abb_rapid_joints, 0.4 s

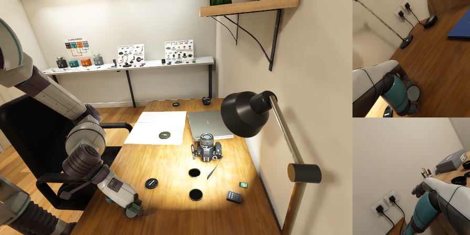R joints -16 15 37 118 50 -18 49, 460 -578 916, 88 32 -35, 39 -90 17, 119, tips 21 -14 152, 30 130 154, 6 130 155. L joints 34 33 -69 127 -6 -81 40, 414 -14 761, 12 19 -97, -85 52 0, 32, tips 22 -20 154, 22 -91 155, 9 -55 79. Torso joints 522. Base. Camera 571 -462 1348, 7 88 -47, 99 -13 -9
T_ROB_R: MoveAbsJ [-16.5,15.3,37.2,118.1,50.5,-17.7,49.3], vmax, fine, tool0;
T_ROB_R: g_MoveTo 119.0;
T_ROB_R: Set_thumb [21.3,-13.6,151.9];
T_ROB_R: Set_index [29.9,129.6,153.6];
T_ROB_R: Set_middle [5.7,130.3,154.5];
T_ROB_L: MoveAbsJ [34.0,33.1,-69.3,127.0,-5.9,-80.5,40.0], vmax, fine, tool0;
T_ROB_L: g_MoveTo 32.2;
T_ROB_L: Set_thumb [21.6,-20.4,153.5];
T_ROB_L: Set_index [21.8,-90.7,154.7];
T_ROB_L: Set_middle [8.6,-55.4,78.8];
Set_torso [521.9];
Set_base [0.0,0.0,0.0];

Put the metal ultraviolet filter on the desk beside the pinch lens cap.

T_ROB_R: Set_index [30.0,129.5,153.6];
T_ROB_L: MoveAbsJ [34.1,32.9,-69.5,126.9,-6.3,-80.9,39.8], vmax, fine, tool0;
T_ROB_L: g_MoveTo 35.1;
T_ROB_L: Set_thumb [21.4,-18.3,153.6];
T_ROB_L: Set_index [21.7,-92.8,154.9];
T_ROB_L: Set_middle [8.5,-55.4,78.7];
Set_base [0.0,-0.1,0.0];
